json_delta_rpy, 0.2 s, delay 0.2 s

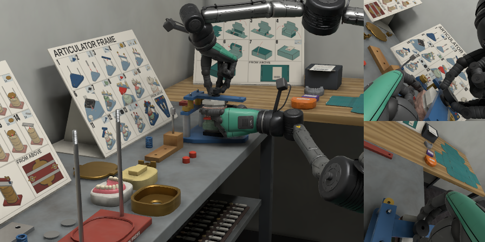R 609 -114 139, 1 -1 -100, -39 -92 1, 23, tips 16 27 124, 24 64 125, 6 65 125, -10 43 56, -22 42 51. L 606 -104 85, 79 -62 -1, -62 -79 0, 43, tips 14 -8 124, 14 -86 125, 6 -45 63, -10 -43 56, -22 -42 51. Base. Camera 94 1347 479, 37 -89 -27, -92 -38 -1

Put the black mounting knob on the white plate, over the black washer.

{"right": {"position": {"x": 0.1, "y": 0.3, "z": 0.2}, "rotation": {"roll": 0.0, "pitch": 0.1, "yaw": 3.0}, "grip": 0.32, "thumb": {"thumb_x": 0.1, "thumb_y": -3.1, "thumb_z": 0.0}, "index": {"index_x": 0.3, "index_y": 5.2, "index_z": 0.1}, "middle": {"middle_x": 0.0, "middle_y": 4.0, "middle_z": 0.1}, "ring": {"ring_x": 0.0, "ring_y": -0.6, "ring_z": 1.0}}, "left": {"grip": 0.29}}
